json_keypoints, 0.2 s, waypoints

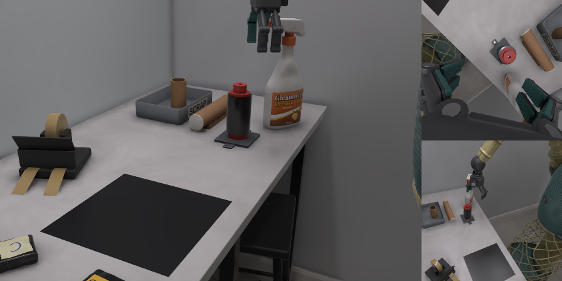R 650 -88 252, -1 -1 -100, 86 -52 0, 112. Base. Camera -91 627 440, 73 -56 -39, -60 -80 2
{"arm": {"points": [651.1, -87.1, 371.5, 593.8, -53.8, 251.7, 706.6, -121.8, 251.3]}, "base": [0.0, 0.0, 0.000]}

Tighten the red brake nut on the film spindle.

{"arm": {"points": [651.3, -87.0, 370.7, 594.0, -53.6, 250.9, 706.8, -121.6, 250.4]}}
